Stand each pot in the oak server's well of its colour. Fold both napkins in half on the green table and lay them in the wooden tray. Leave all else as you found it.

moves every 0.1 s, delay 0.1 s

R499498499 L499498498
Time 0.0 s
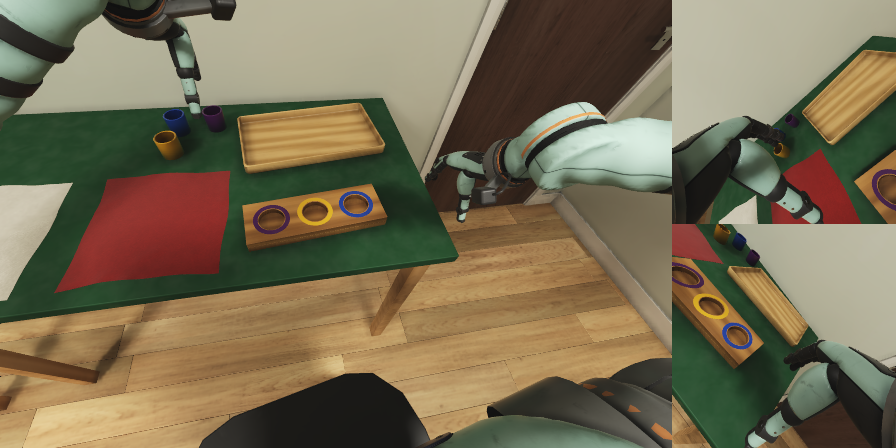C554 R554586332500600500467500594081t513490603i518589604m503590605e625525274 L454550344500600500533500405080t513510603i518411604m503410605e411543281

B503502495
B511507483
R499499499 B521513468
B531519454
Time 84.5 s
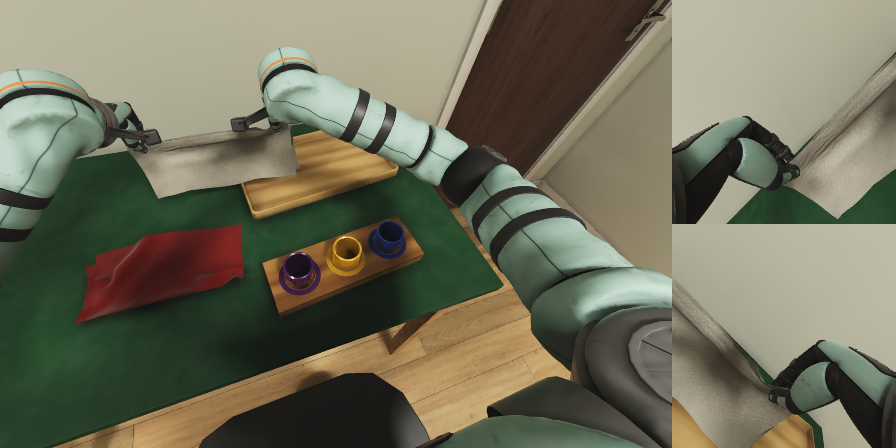C555 R475581370491597525469474591000t512532604i516543605m504544605e556567323 L418581351491597524531526409000t513468604i517455605m503455604e396578260

B505468500
B504475500
B502482500
B501489500
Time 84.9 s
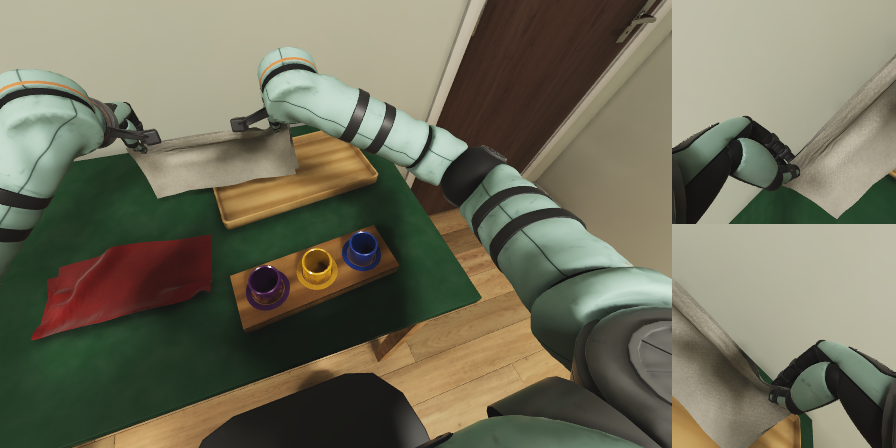C555 R474581370491597525469474591000t512532604i516543605m504544605e555567323 L418581351491597524531526409000t513468604i517455605m503455604e396578260

hold
hold
hold
hold
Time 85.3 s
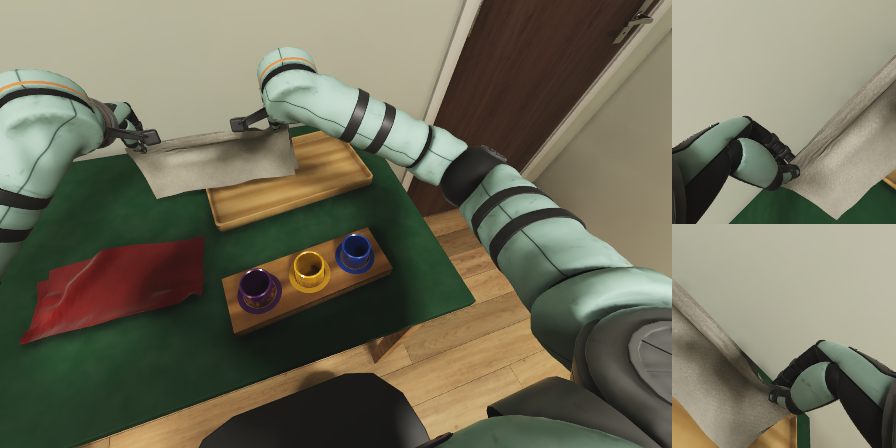C555 R475581370491597525468474591000t512532604i516543605m504544605e556567323 L418581351491597524531526409000t513468604i517455605m503455604e397578260

hold
hold
hold
hold
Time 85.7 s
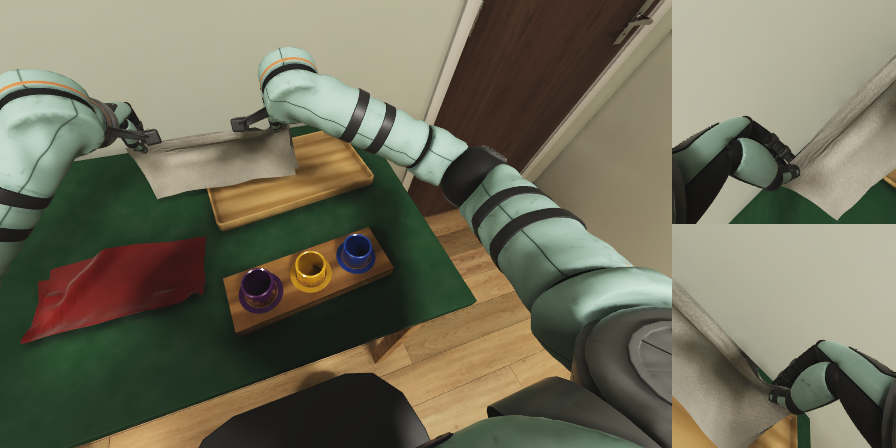C555 R475581370491597525468474591000t512532604i516543605m504544605e556567323 L418581351491597524531526409000t513468604i517455605m503455604e397578260

hold
hold
hold
hold
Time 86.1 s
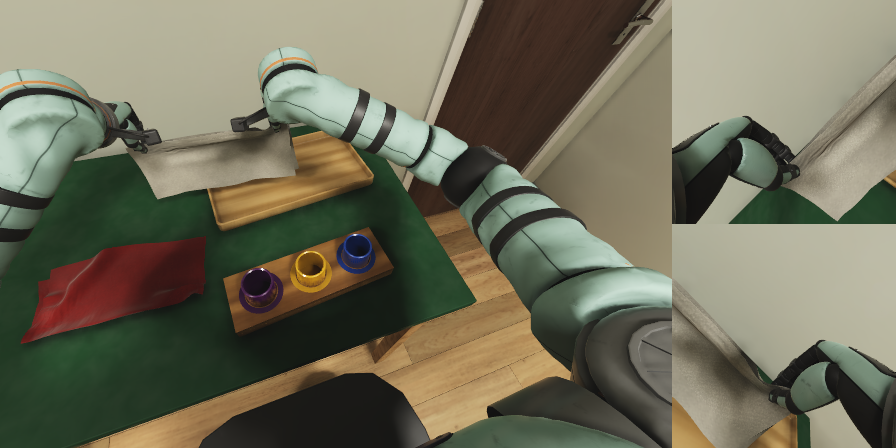C555 R475581370491597525468474591000t512532604i516543605m504544605e556567323 L418581351491597524531526409000t513468604i517455605m503455604e397578261

hold
R506498512502499501500 L507498510502499501500
R512497527505498502500 L513497523505498502500
R517498539506497503500 L519497533506497503500
R520498545507497503500 L523497539507497503500
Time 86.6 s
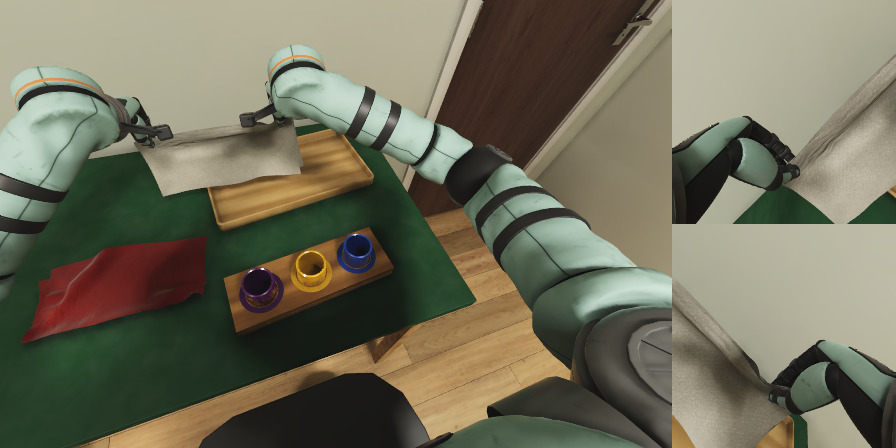C554 R476581375490596527468472590000t512532604i516543605m504544605e559566324 L420581355490596526532528410000t513468604i517455605m503455604e401577264

R521497547508497503500 L524497541508497503500
R521496547508497503500 L523497540509497503500
R520496546509496503500 L522497539509497504500
R520500544509496503500 L522500537509497504500
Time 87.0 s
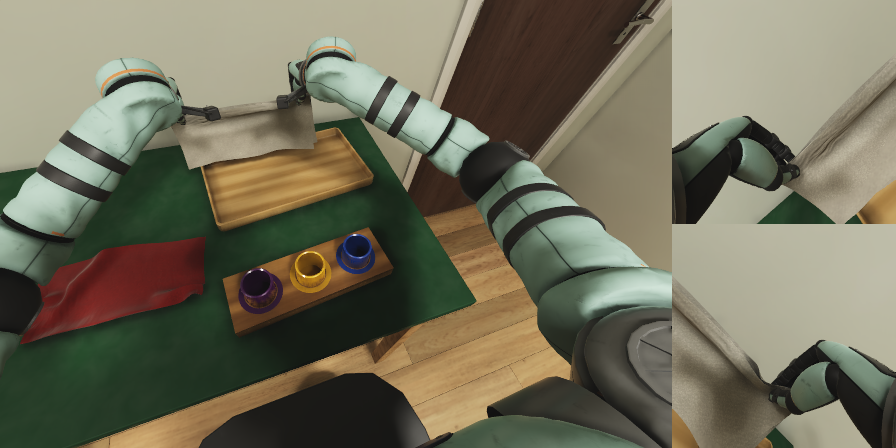C555 R485580397484592536465460585000t512532604i516543605m504544605e563564323 L430580374484592536535539415000t513468604i517455605m503455604e413572275

R519515531506498503500 L521515525507497502500
R517531514503499502500 L519530510504498501500
R513539496501499500500e510518493 L514539495501499500500e509516497
R511540482 L510541482e499522490
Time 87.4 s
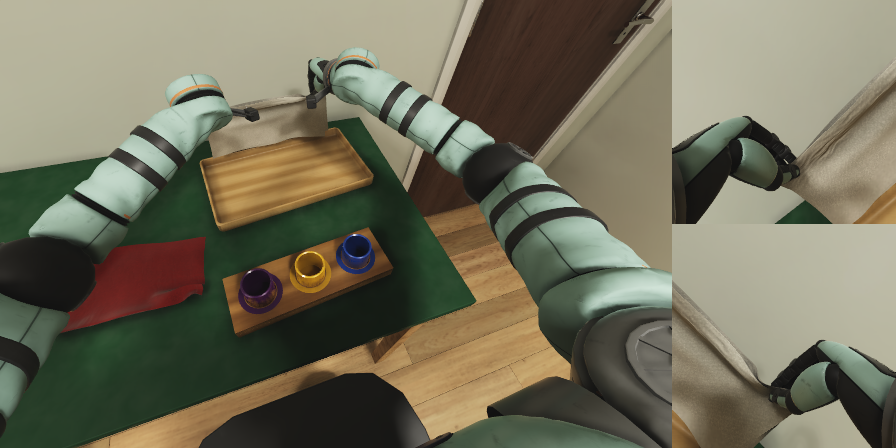C555 R493587412479588543463452580000t512532604i516543605m504544605e564566322 L439587386479588543537548421000t513468604i517455605m503455604e426570280

R510536475499500499500 L510536475499500499500
R511530472498500499500 L512531472498501499500
R512529471498500499500 L512529471498500499500
R513529472498500499500 L512528471498500499500
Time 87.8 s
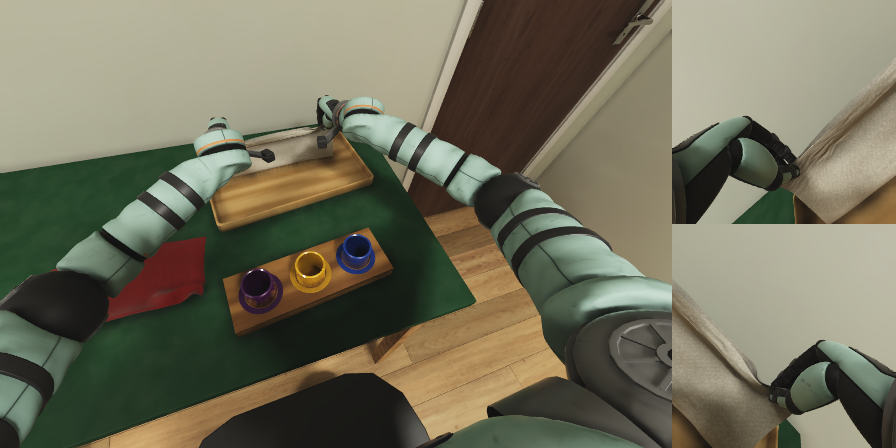C555 R498602404480588542462453580000t512532604i516543605m504544605e573576317 L444602379480588542538547420000t513468604i517455605m503455604e425582275

R513529472498500499500 L512529472498500499500
R512528472498500499500 L512528473498500499500e500520485
R510524475 L511525475498500499500e500516487
R508519480498500500500 L508520479
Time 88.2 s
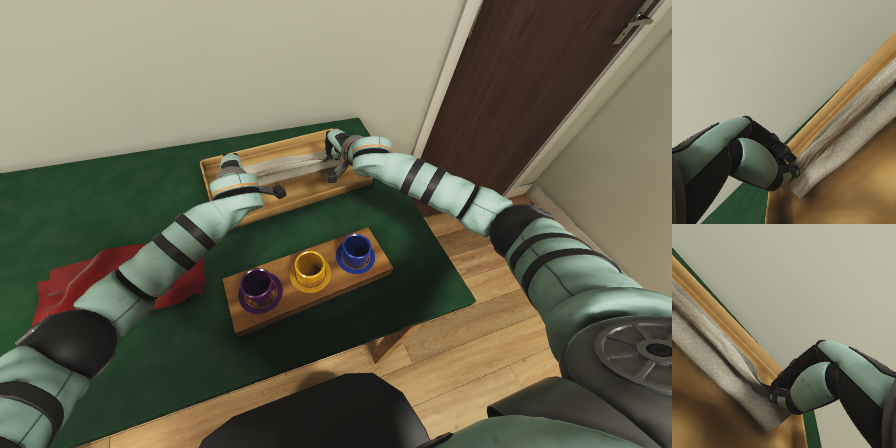C555 R504617391482590540462456581000t512532604i516543605m504544605e581585310 L450617365481590540538544419000t513468604i517455605m503455604e424593267

R505510488 L504511488
hold
L499499499
R499499499
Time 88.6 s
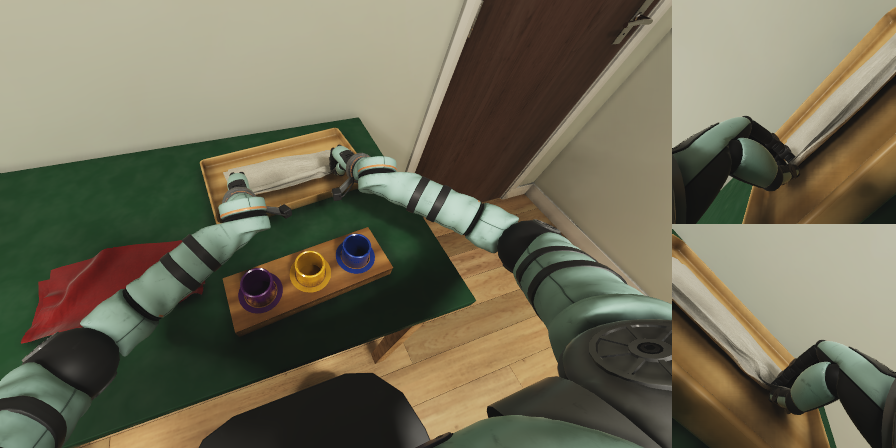C555 R506623386481591538462458582000t512532604i516543605m504544605e584588307 L452623360482590539538543418000t513468604i517455605m503455604e424597264

hold
hold
hold
R499498499 L499498498
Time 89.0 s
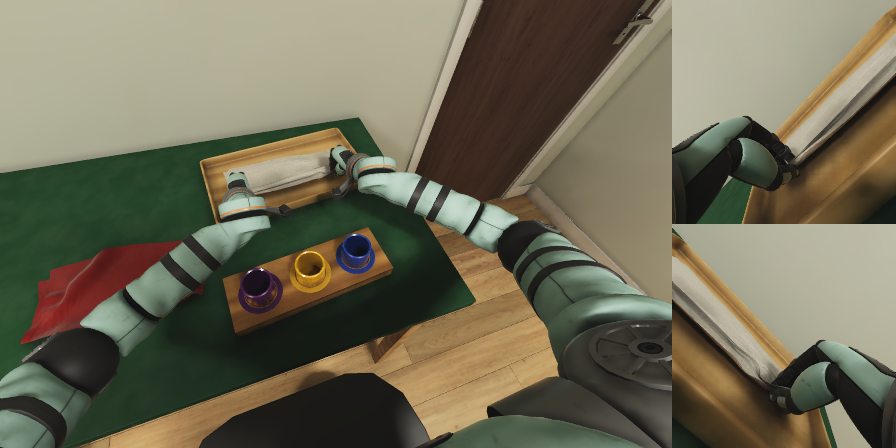C555 R506623385481591538462458582000t512532604i516543605m504544605e584588307 L452623360482590539538543418000t513468604i517455605m503455604e424597264

hold
L499498499
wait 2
Rt503514494i501491496m500496497 Lt501487495i500509496m501503499
Rt502504498i501500499m500504499 Lt501497498i500500499m501496500
Rt501492500i501511500m500512500 Lt500508501i501490501m500489501
Rt501488501i501515501m500513501 Lt500512501i500486501m500487501
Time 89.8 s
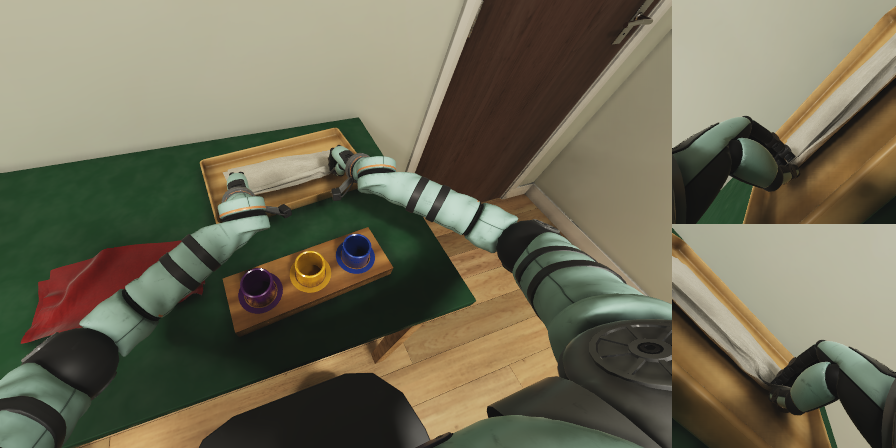C555 R506623385481591538462458582000t512532604i517544605m504545605e584588307 L452623360482590539538543418000t513468604i517455605m503454604e424597264

Rt500487502i501514501m500511501 Lt500513502i500487501
Rt500493501i500507500 Lt500507500i500493500
Ri500502500m500502500 Li500498500
hold
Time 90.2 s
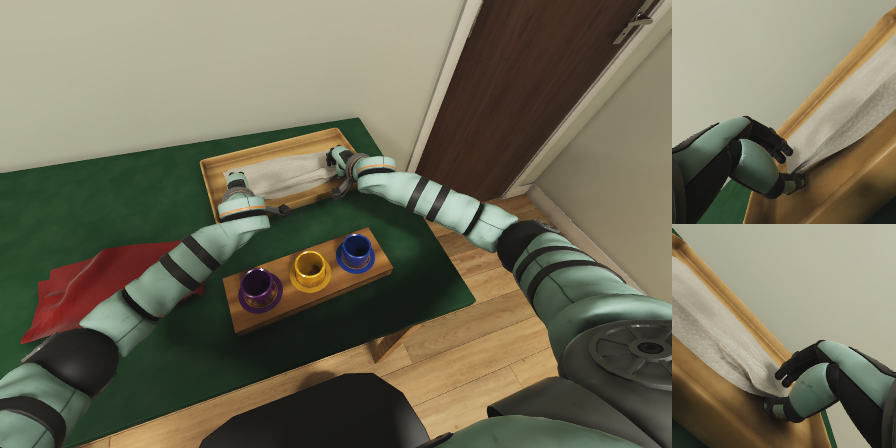C555 R506623385482591538462458582025t513521605i518559605m504558605e584588307 L452623360482590539538543418025t513479605i517441606m503442605e424597264

hold
hold
R501491494499500499500 L501491494499500499500
R504479487496501498500 L503480487497501498500
R504470479494502497500t500495500i500504500m500504500e511483506 L501471478495501498500t500506501i500495500m500494500
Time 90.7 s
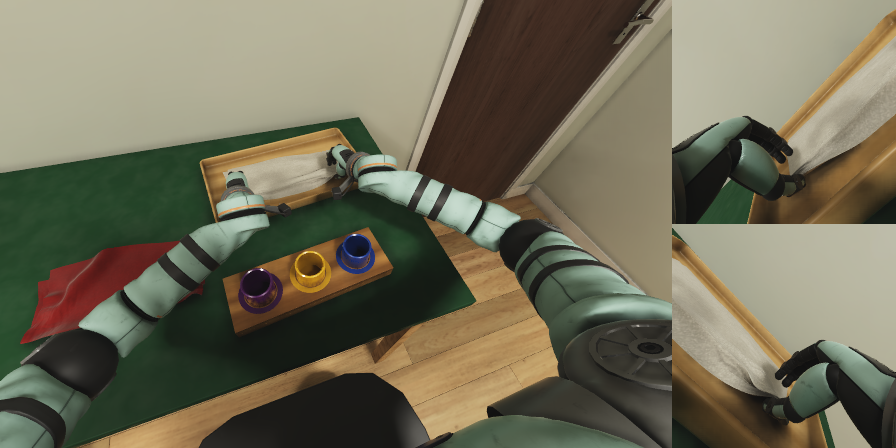C555 R507621384482591537462459583026t513520605i518559606m504559605e585588306 L453621358483591537539541418026t513480604i517441606m503441605e424597263

R501467471492502496500t500491500i500509500m500509500 L495467470493501498500t500509501i500491500m500491500
R496472467491502496500 L483472466492502497500t500508500e485506487
R490481467492501497500 L470482465492502497500e476506481
R486487469493501497500 L462488465492502497500e474506477
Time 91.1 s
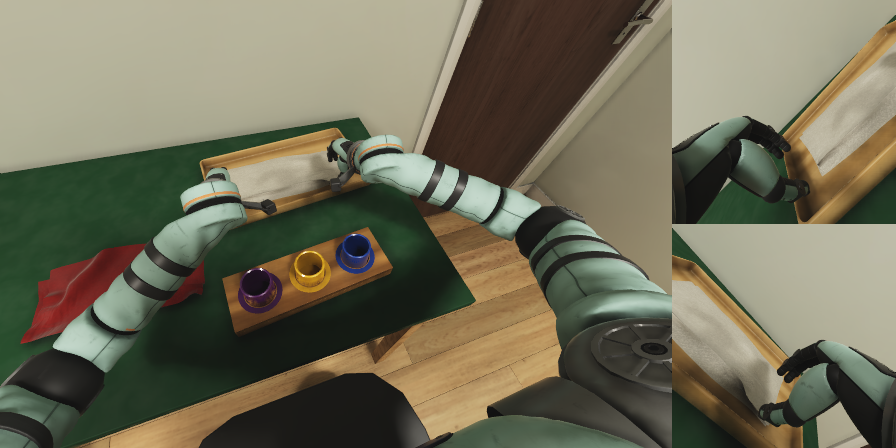C555 R507610373487595528463470588040t513513605i518566606m504566605e589582309 L450610348487595530538533413040t513487605i518434606m503434606e419600259

R485489469493502497500 L460490465492502497500e475505475
R485489468493502497500 L460490464493501497500e476503474
R486489468493501497500 L460490464493501498500e476501474
R486489468493501497500 L460490464492501498500e476498475
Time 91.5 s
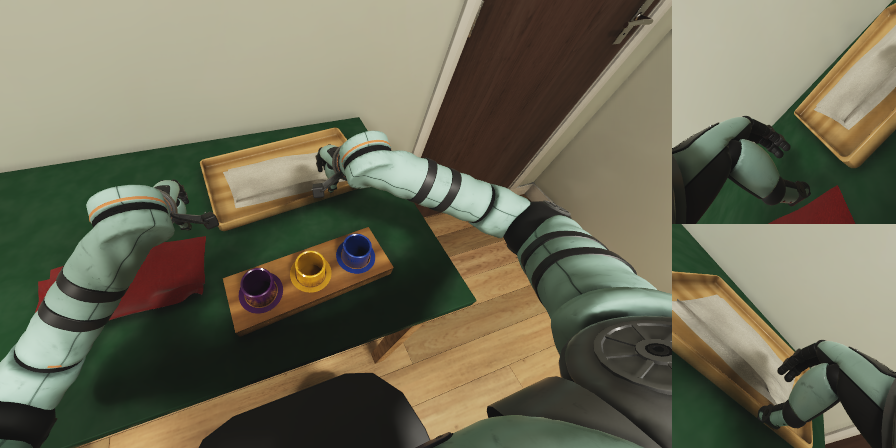C555 R502605360492598518464480591043t513512605i518568606m504568605e585582311 L434605332492598520537521409043t513489604i518432606m503432606e409602247

R486489468493502497500 L461490464492502497500
R486490469493502497500 L461490465492502497500
R486490469493502497500 L460490465492501497500
R488490472494501497500 L464491468493501498500
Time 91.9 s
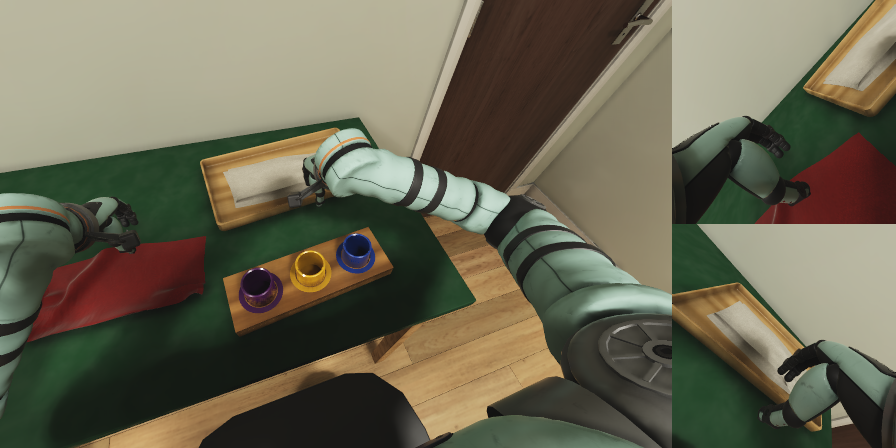C555 R495601344497600507466493594044t513512605i518568606m504568605e577582314 L415601315497600508534508406043t513489604i518432606m503432606e398601235

R490492477495501498500 L471492473494501498500
R494494485496501499500 L482494482495501499500
R498496493498500499500 L493497492
hold
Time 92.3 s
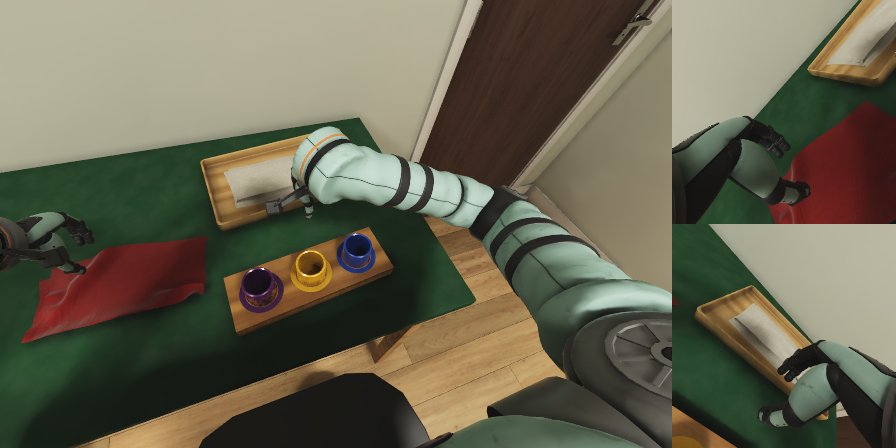C554 R491598336500600500467499594044t513512605i518568606m504568605e570580317 L404599305500600500533500405043t513489604i518432606m503432606e390597226

L501498500
hold
R501499499
hold
L502499500
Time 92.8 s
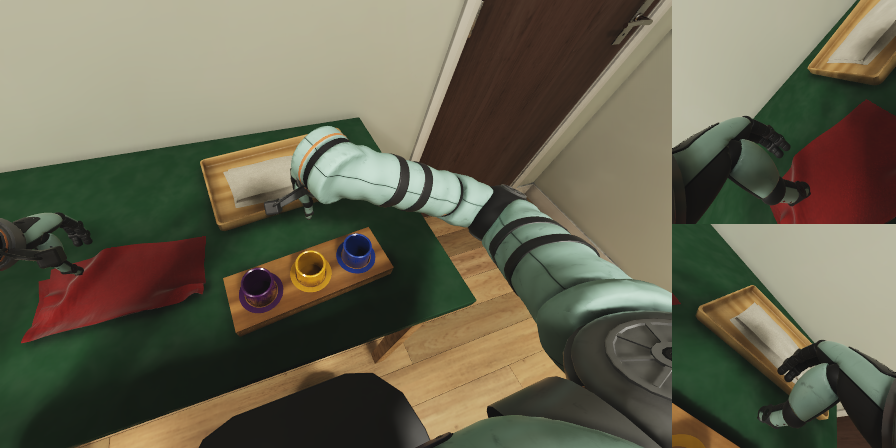C555 R491599335500600500467500594044t513512605i518568606m504568605e570580317 L404599305499600500533500406043t513489604i518432606m503432606e390596225

hold
hold
hold
B499503500
B494512499
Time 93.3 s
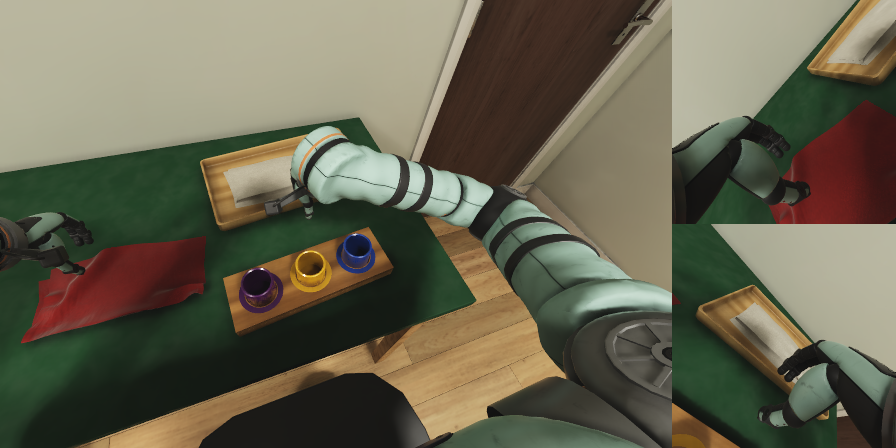C555 R491599335500600500467500594044t513512605i518568606m504568605e570580317 L404599305499600500533500406043t513489604i518432606m503432606e390596226

B488525499
B483537499
B479546499
B476551498
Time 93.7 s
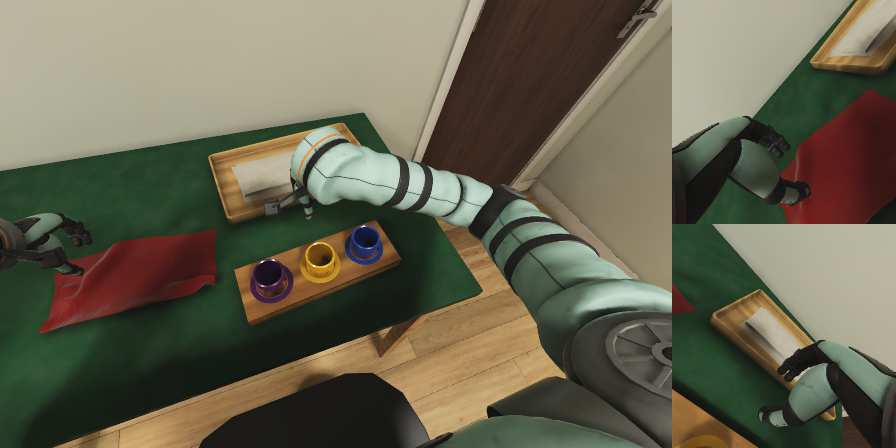C555 R490599335499600500467500594044t513512605i518568606m504568605e565580313 L403598304499600499533500406043t513489604i518432606m503432606e386596221

B475554498
B476553498
B478548499
B481540499
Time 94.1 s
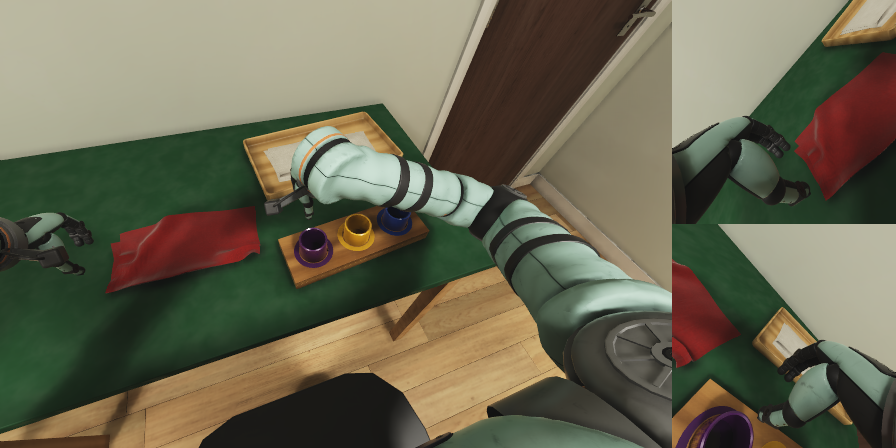C554 R491599336500600500467500594044t513512605i518568606m504568605e570580317 L404599305500600500533500406043t513489604i518432606m503432606e390596226

B486530499
L504498501500500500500 B492518499
hold
hold
